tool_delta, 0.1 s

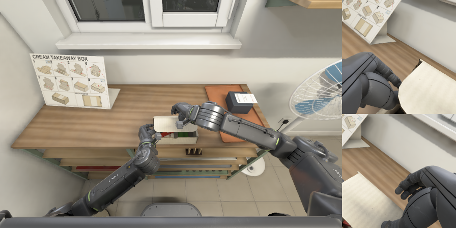R 20 449 332, -31 95 9, -26 -18 95, 46, tips 13 10 105, 17 69 105, 3 68 105, -10 70 102, -23 71 91. L -77 521 336, 46 51 73, 84 1 -54, 0, tips 14 -37 103, 13 -50 106, 6 -38 53, -8 -36 47, -18 -35 43. Base. Head 0 52. Camera 1402, 0 78 62, 100 0 0

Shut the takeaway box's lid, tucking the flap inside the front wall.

R496499514497500499501t500500500i500500500m500500500r500501500l500500500 L499501501499500500500t500487494i503516495m500500500r500501500l500500500 B500500500
